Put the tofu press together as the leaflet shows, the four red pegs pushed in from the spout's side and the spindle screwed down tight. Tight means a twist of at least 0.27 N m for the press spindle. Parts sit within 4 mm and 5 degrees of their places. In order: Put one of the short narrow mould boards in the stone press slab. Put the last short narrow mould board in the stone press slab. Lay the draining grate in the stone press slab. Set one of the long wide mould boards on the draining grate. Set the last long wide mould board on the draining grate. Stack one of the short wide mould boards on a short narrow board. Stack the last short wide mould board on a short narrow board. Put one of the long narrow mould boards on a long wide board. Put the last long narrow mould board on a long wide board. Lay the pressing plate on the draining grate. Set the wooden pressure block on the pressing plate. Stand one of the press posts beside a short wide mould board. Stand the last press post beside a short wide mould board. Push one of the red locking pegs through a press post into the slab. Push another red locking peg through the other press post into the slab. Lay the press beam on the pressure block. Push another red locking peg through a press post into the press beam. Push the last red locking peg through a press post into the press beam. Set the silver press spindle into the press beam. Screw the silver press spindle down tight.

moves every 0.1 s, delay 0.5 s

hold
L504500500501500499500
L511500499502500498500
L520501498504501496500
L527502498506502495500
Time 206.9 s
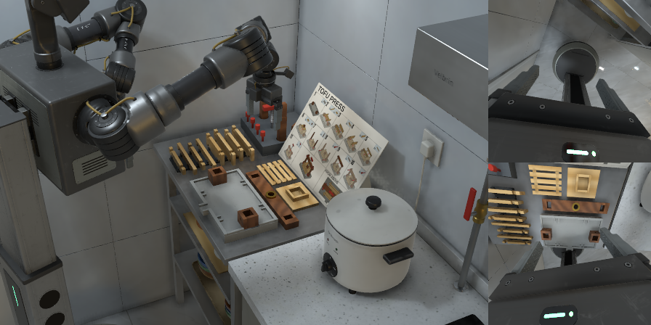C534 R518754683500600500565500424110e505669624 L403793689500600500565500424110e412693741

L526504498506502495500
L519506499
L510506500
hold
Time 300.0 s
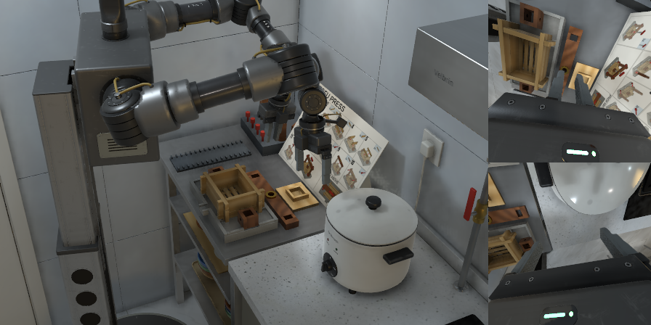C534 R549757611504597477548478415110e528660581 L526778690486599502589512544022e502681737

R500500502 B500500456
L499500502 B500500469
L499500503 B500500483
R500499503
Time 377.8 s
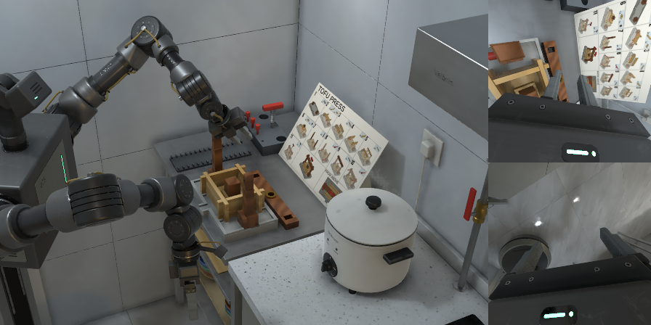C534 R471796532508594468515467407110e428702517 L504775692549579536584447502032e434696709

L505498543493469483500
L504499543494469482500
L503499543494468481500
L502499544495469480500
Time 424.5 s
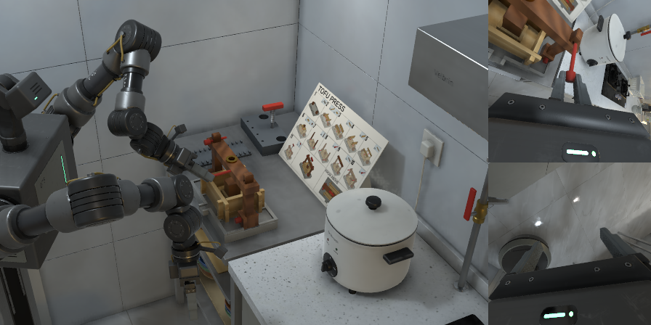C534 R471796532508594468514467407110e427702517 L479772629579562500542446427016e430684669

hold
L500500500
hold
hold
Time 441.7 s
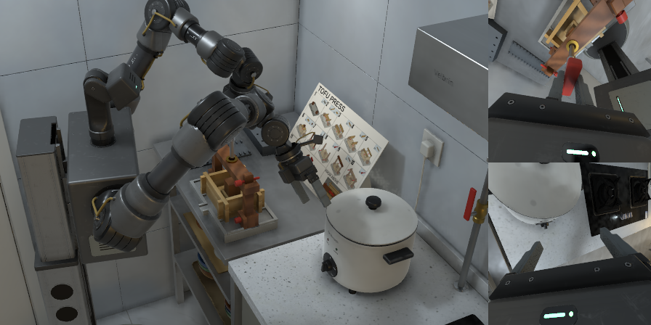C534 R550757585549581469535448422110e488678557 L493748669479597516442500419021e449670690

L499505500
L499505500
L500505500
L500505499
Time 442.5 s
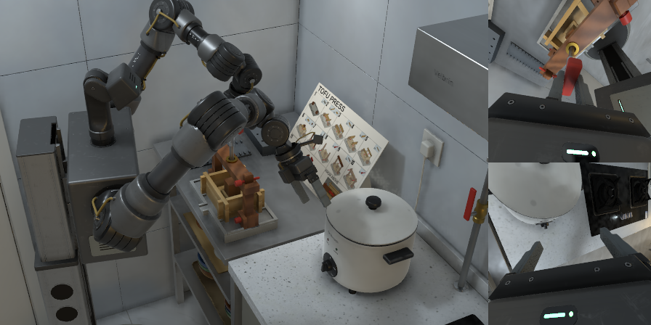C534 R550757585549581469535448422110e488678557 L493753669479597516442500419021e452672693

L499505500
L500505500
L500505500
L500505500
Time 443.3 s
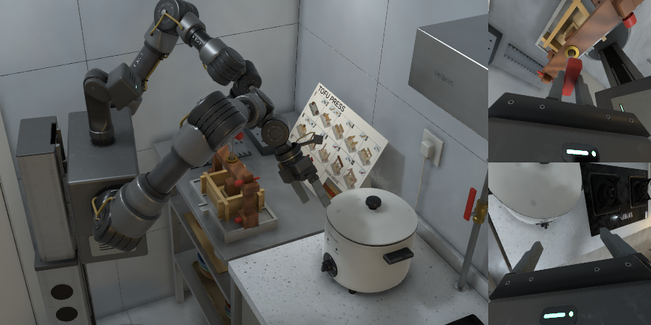C534 R550757585549581469535448422110e488678557 L493758669479597516442500419021e455675695

L500505500
L500505500
L500505500
L500505500
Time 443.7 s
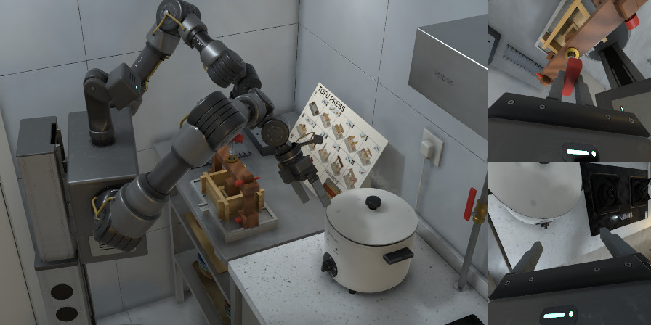C534 R550757585549581469535448422110e488678557 L493761669479597516442500419021e456676697

L500505499
L499505499
L499503500
hold
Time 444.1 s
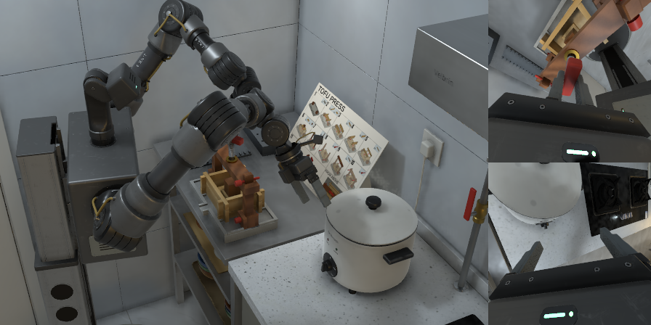C534 R550757585549581469535448422110e488678557 L493763669479597516442500419021e457677698

hold
hold
L500499500
hold
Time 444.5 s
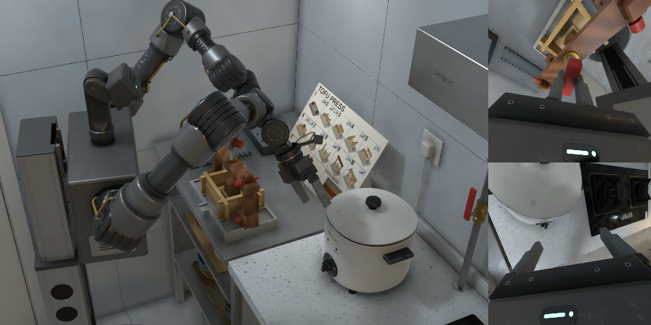C534 R550757585549581469535448422110e488678557 L493765669479597515442500419021e459678698

hold
hold
L500500500500500500513
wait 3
L500500500499500499500
L500501500497500496500
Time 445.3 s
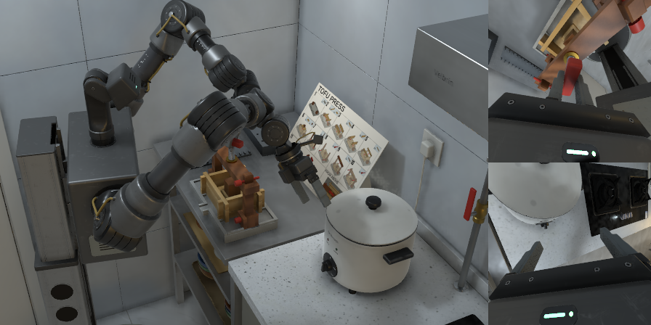C534 R550757585549581469535448422110e488678557 L493765669479597515442500419021e459678699

L501502500495500492500
L501503500492500489500
L501502500491500488500
L501501500492500489500
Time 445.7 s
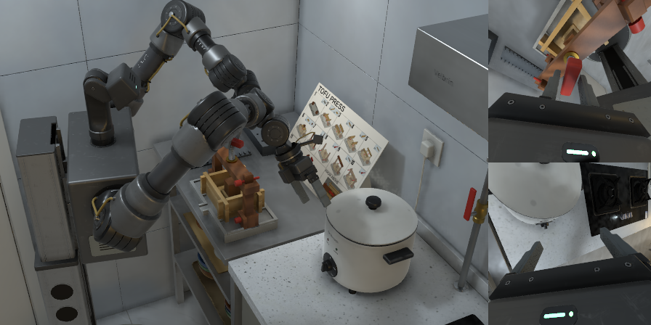C534 R550757585549581469535448422110e488678557 L493765669479597515442500419034e459678699

L501500499494500493476
hold
L501500499499500499500
hold
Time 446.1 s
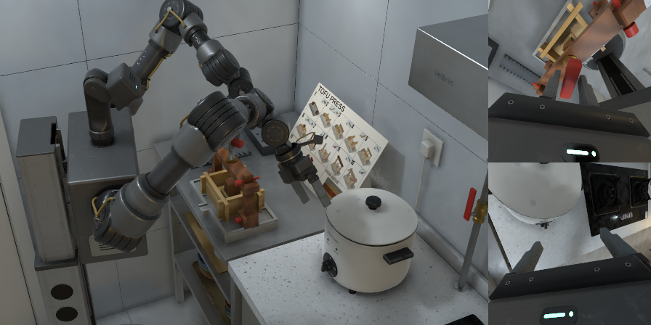C534 R550757585549581469535448422110e488678557 L493766669491599507442500419034e457679707

hold
hold
L500500500500506500500
L500500500500522500500
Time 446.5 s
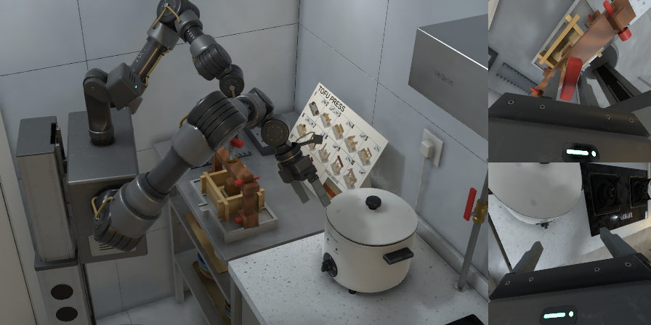C534 R549757585549581469535448422110e488678557 L493766669499600500442500419026e454681717

L500500500500538500500e496495496
L500500500500551500500
L499500500500557500500
L500500500500560500500e494494495
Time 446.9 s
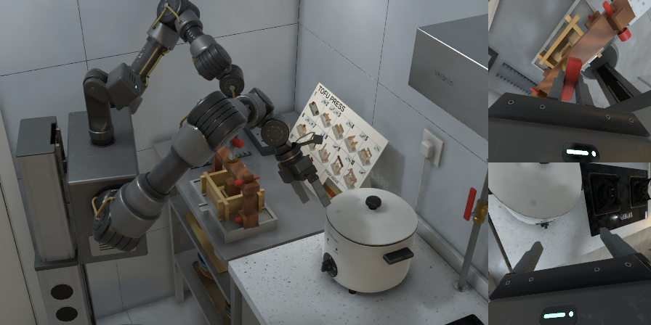C534 R549757585549581469535448422110e488678557 L494766668499600500441500419022e454681717

L500500500500561500500
L500500500500561500500
L499500500500561500500e495494495
L500500500500561500500
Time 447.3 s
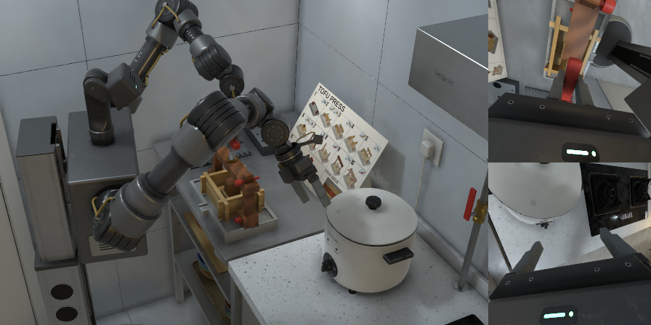C534 R549757585549581469535448422110e488678557 L494766668499600500407500464022e453679716

L500500500500561500500e495494493
L500500500500561501500
L499500500500561501500e501501500
L499500500500560500500
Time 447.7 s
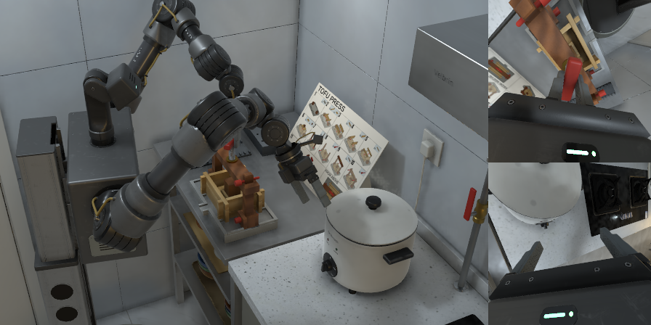C534 R549757585549581469535448422110e488679557 L494767668500600500413500549022e451678714

L500500500500561500500
L500500500501561501500
L499500500501561500500e502501500
L499500500500561500500
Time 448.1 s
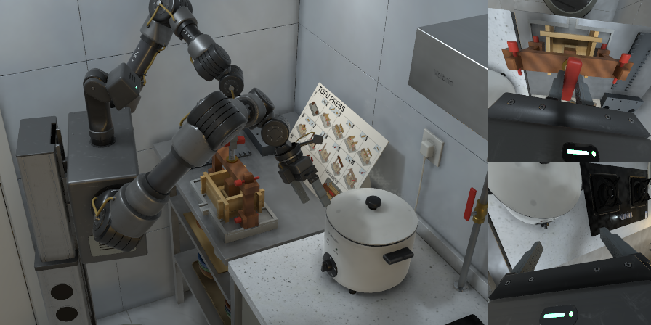C534 R549757585549581469535448422110e488678557 L494767668500600500481500598022e449675712

L500500500500561501500
L500500500501561501500e501499497
L500500500501552500500
L499500500501529500500
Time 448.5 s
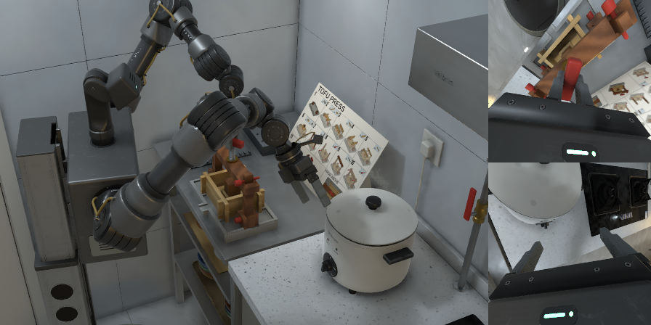C534 R549757585549581469535448422110e488678557 L494767668500600500563500578022e449675712

hold
hold
hold
L500500500501522501500
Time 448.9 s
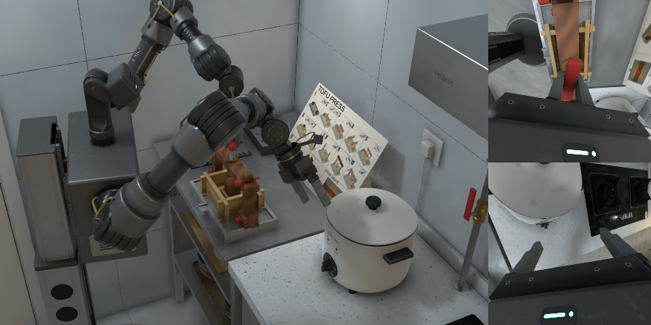C534 R550757585549581469535448422110e488678557 L494767668500600500600500503022e449676713

L500500500501542501500
L500500500501542501500
L500500500501529500540
L499500500501516500540
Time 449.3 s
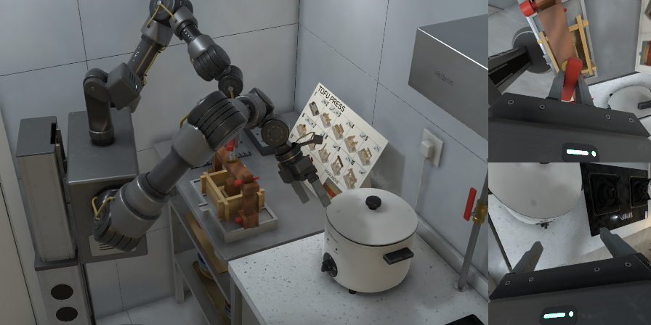C534 R550757585549581469535448422110e488678557 L493767668500600500599500487022e449676713

L499500500501506501540
L500500500500501501540
L500500501500499500540
L500500501
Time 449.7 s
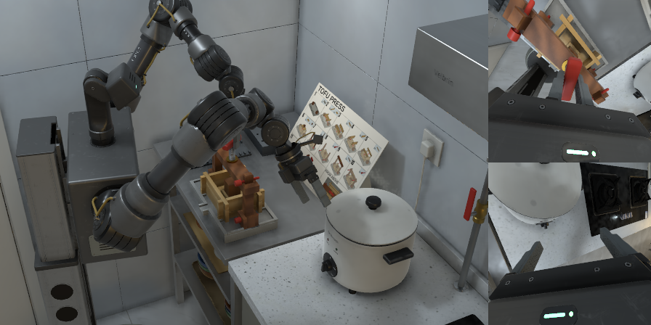C534 R550757585549581469535448422110e488678557 L494767668500600500582500442022e449675712

L500500500500500500500
hold
hold
hold
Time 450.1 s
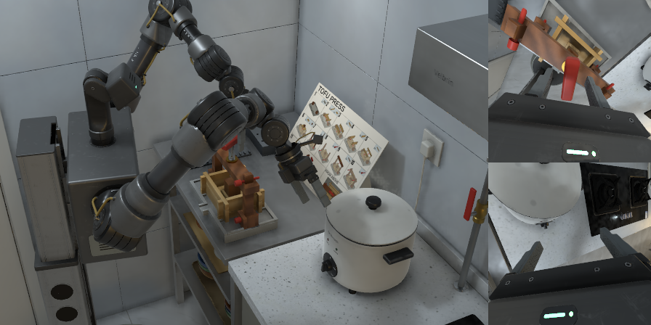C534 R550757585549581469535448422110e488678557 L494767668499600500576501435062e449675711

L500500500500496500500
L499499500500479500500
L499499500500459500500
L500500500500446500500e503504504
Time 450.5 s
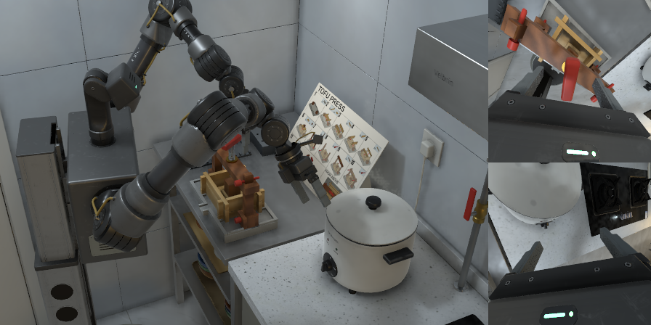C534 R549757585549581469535448422110e488678557 L494767668500600500576500435095e449675711

L501500500500440500500
L500500500501438499500
L500500500501438499500e504504504
L500500500500439500500
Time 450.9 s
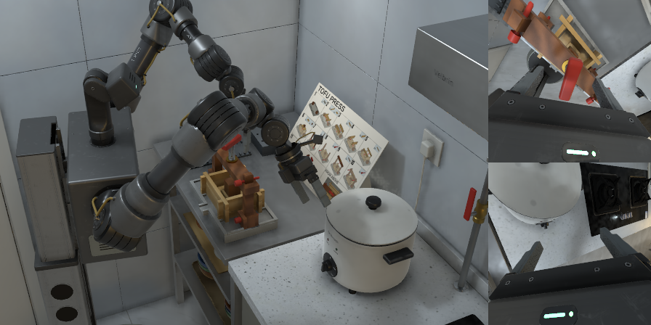C534 R549757585549581469535448422110e488678557 L493767668499600500587501451095e449675712

L500500500500438500500
L499500500500437500500e504505504
L500500500500438500500
L500499500500438500500
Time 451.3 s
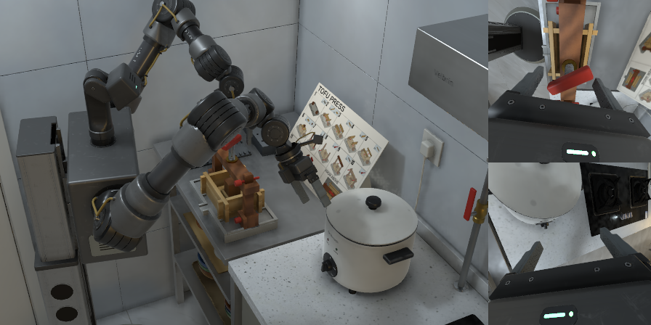C534 R550757585549581469535448422110e488678557 L494767668500600501594500534095e451677714

L500500500500439500500e504504503
L500500500501438500500
L499500500501438500500
L499500499501438500500
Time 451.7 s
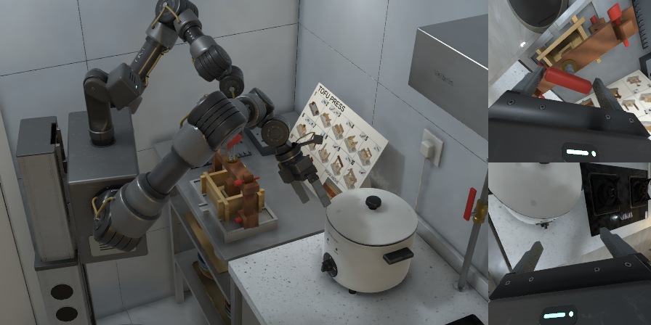C534 R550757585549581469535448422110e488678557 L494767669500600500533500594095e453680716

L500500500500438500500e504505503
L501500500500439499500
L500500500500439499500
L499500500500438500500e504505502
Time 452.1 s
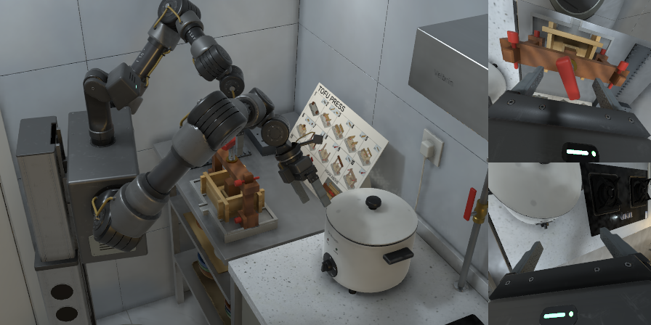C534 R550757585549581469535448422110e488678557 L494767669499600500448499585095e454681717

L500500500500438500500
L500500500500441500500
L500500500500449500500
L500500500500469500500e501501500
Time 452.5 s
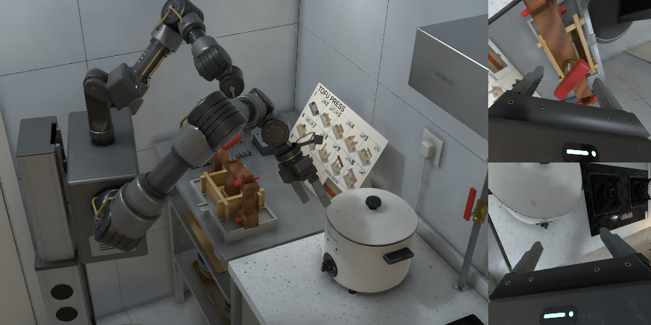C534 R550757585549581469535448422110e488678557 L494767668500600500401500513095e456684719

L500500500500488500500
hold
hold
hold
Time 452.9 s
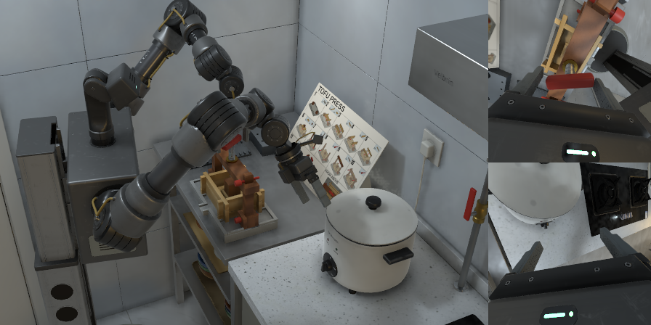C534 R550757585549581469535448422110e488678557 L494767668500600500425500433095e458686720

L500500500500500500473
hold
hold
hold
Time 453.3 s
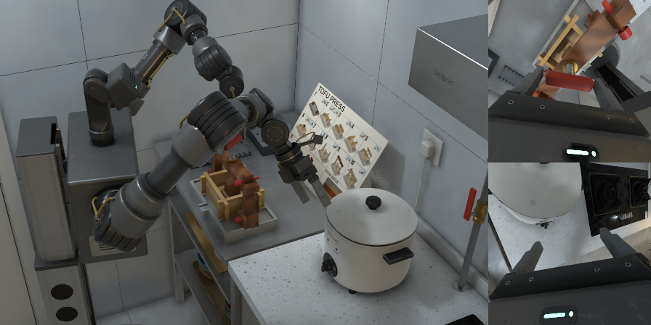C534 R549757585549581469535448422110e488679557 L494767668500600500439500421095e459687720

hold
hold
L499500500500509501500
L499499500500526501500
L499499499499542500500
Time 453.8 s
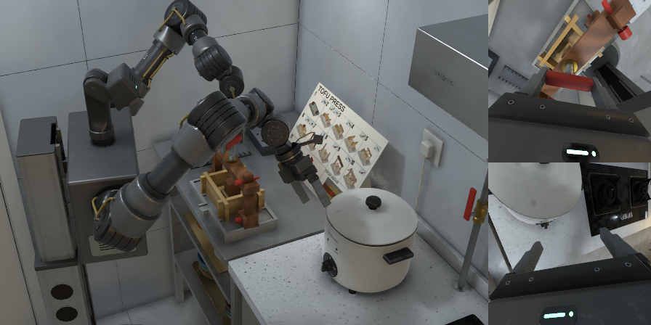C534 R550757585549581469535448422110e488679557 L494767668500600500439500421080e459687720

L499500499499553500500e496495498
L499500500500559500500
L499500500500561500500
L500500500500561500500e496495497
L500500500500562501500
